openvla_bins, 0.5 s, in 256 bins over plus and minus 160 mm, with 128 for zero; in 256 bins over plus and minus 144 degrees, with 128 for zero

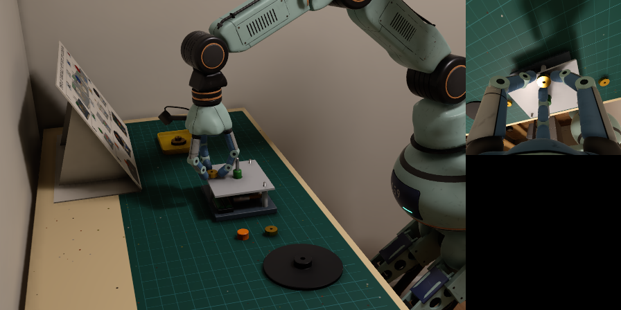R -45 31 1305, 4 92 40, 62 -33 71, 27, tips 0 -22 146, 19 11 146, -19 10 146. Base. Camera 621, -3 -92 -40

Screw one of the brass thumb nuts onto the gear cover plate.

128 125 127 126 77 106 52 128 127 128 129 128 128 127 128 128 128 128 128
